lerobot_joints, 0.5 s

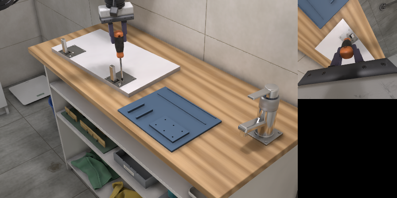R joints -63 109 94 77 71 91 -98, 785 238 197, 0 0 -100, -100 9 0, 31. Torso joints 609. Camera 481 -944 778, 27 78 -57, 94 -35 -4
{"j1.pos": -62.9, "j2.pos": 108.9, "j3.pos": 93.8, "j4.pos": 76.6, "j5.pos": 70.7, "j6.pos": 90.7, "j7.pos": -97.8, "grip.pos": 28, "t1.pos": 608.6}

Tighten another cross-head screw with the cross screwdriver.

{"j1.pos": -62.5, "j2.pos": 105.4, "j3.pos": 89.4, "j4.pos": 76.6, "j5.pos": 75.3, "j6.pos": 94.0, "j7.pos": -35.0, "grip.pos": 20, "t1.pos": 608.5}
